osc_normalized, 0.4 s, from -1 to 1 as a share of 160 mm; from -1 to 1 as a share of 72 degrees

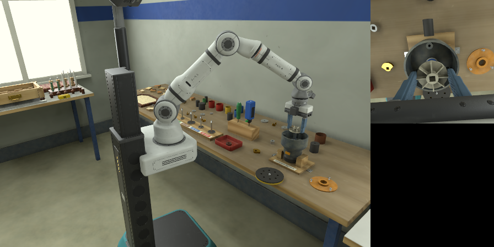R 564 -337 951, 1 0 -100, 14 -99 0, 57. Base. Camera -442 -1105 1484, 44 81 -39, 87 -49 -4

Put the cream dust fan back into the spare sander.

[0.013, 0.008, -0.049, 0.000, 0.000, 0.000, 0.15, 0.000, 0.000, 0.000]
